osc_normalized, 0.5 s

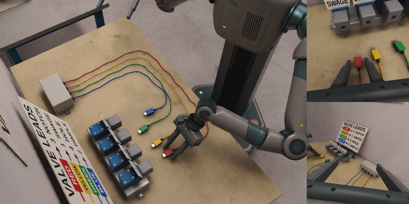R 337 -490 1125, 93 23 -28, 26 -96 8, 128. L 621 9 840, 51 -23 -83, -41 -91 0, 46. Camera 1082 282 2044, -43 -33 -84, -59 80 -1

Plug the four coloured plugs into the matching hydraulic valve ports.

[0.000, 0.000, 0.000, 0.000, 0.000, 0.000, -1.00, -0.003, -0.013, 0.046, 0.002, 0.007, 0.000, 1.00]
